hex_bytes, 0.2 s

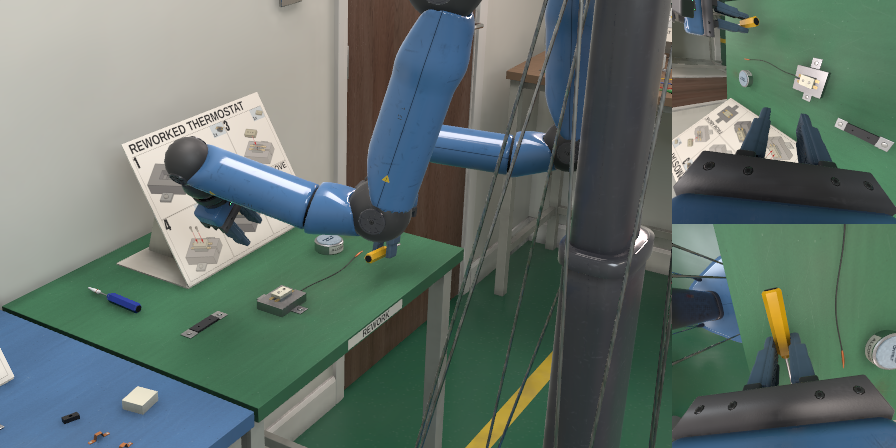R 100 858 1811, -10 98 -15, -86 -1 51, 19. L -154 741 1651, 35 77 54, -42 64 -64, 36. Base. Camera 916, 0 41 91, 100 -1 0

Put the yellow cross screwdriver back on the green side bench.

64E6EA8687FE6987E7FF17FF7F97F78008008009ED800800800
